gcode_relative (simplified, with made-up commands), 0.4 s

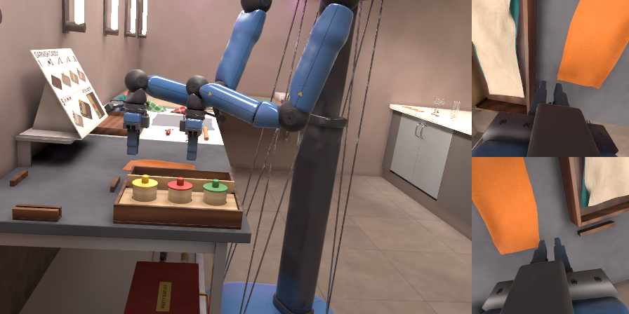R 523 -161 929, 5 10 -99, 49 87 12, 18. L 355 -69 929, 6 10 -99, -48 -87 -11, 18. Base. Camera 895 1106 1286, -50 -83 -26, -87 49 10

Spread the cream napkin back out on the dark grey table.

T1 G91 G1 X0.1 Y0.0 Z0.0
T2 G91 G1 X-0.1 Y-0.3 Z0.0
M100 (base) 0.7 1.2 0.1
